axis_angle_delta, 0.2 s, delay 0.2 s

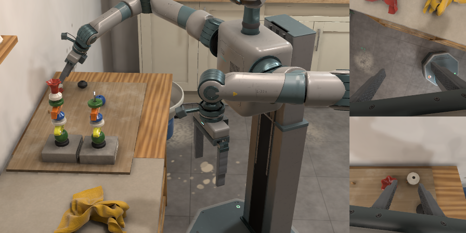R 647 -615 954, 43 -30 -85, -57 -82 0, 59. L 444 477 1148, 0 0 -100, 0 -100 0, 128. Base. Camera 968 1493 2018, -33 -79 -52, -92 38 0

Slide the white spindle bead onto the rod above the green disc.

right position: 0.3 -2.7 -1.5; rotation: 0.00 -0.07 -1.00 4.0
left position: 0.0 0.0 0.0
base: 0.0 0.0 0.0
